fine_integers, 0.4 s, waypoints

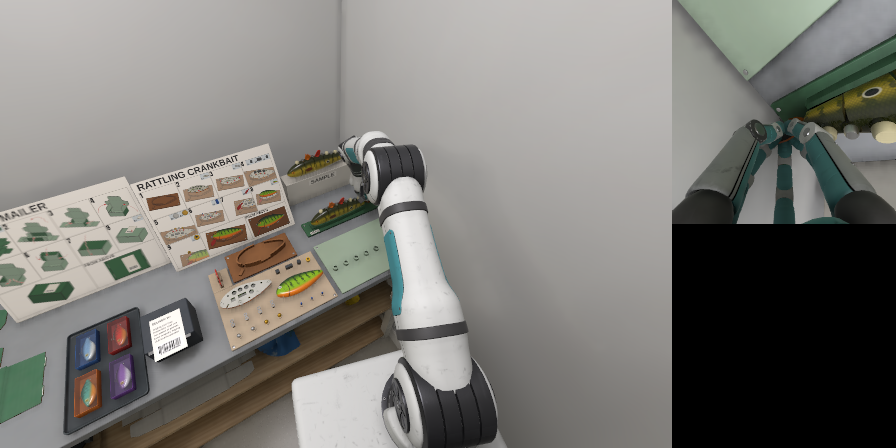R 765 -159 51, 9 -36 -93, 97 26 0, 8, tips 0 -9 147, 10 -3 149, 8 11 147, -7 11 147, -10 -3 148. Base. Camera 19 167 814, 63 -16 -76, -25 -97 0
76524,-15856,5115,17193,22342,-3411,823,0,-933,14703,975,-300,14870,788,1140,14692,-687,1121,14733,-1010,-322,14832,0,0,0

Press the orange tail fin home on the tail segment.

76713,-15791,5110,17191,22344,-3408,0,0,-491,14539,388,-13,14438,500,609,14434,-351,571,14453,-424,-24,14395,17,1,1
